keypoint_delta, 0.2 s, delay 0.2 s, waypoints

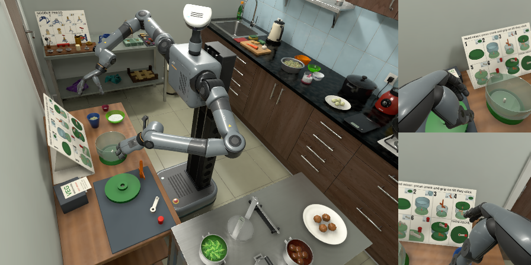R -514 838 1205, 10 87 -48, -98 -1 -21, 96, tips 17 -13 122, 29 106 123, 6 107 125, -18 107 121. L -248 904 849, -22 90 38, 85 -1 52, 30, tips 16 -23 123, 26 -70 125, 6 -70 125, -15 -70 121. Base. Camera 1892, 8 66 75, 99 -12 0

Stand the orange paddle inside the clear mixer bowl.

R500500500499499500499499500 L569511475500502497499500499t500500500i500500500m500500500r500500500 B500500500
